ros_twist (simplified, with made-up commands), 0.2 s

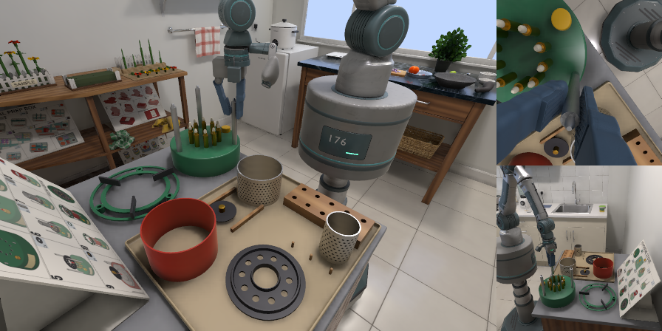R 313 -299 172, 0 0 -100, -31 95 0, 15. Base. Camera 917 19 454, -75 -35 -56, -43 90 2

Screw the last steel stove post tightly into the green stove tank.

twist: {linear: {x: 0.015, y: -0.002, z: 0.000}, angular: {x: -0.01, y: 0.01, z: -2.08}}
gripper: {position: 0.009}
cmd_vel: {linear: {x: 0.000, y: 0.000}, angular: {z: 0.00}}
